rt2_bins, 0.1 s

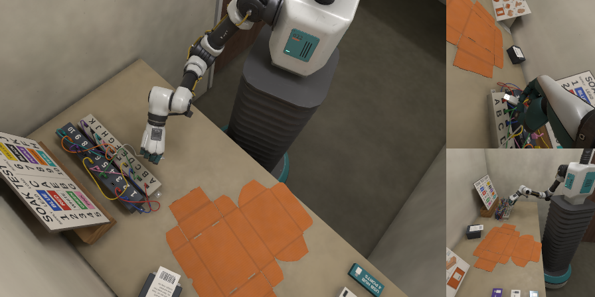R 488 -323 975, 31 -18 -93, 85 48 19, 0, tips 18 39 106, 19 53 108, 6 44 66, -10 42 59, -22 40 54. Base. Camera 821 -30 2041, -41 -7 -91, -39 91 11

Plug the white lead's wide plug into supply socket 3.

0 131 125 130 119 124 139 255 128 128 128 128 128 128 128 128 128 128 128 128 128 128 128 128 128 128
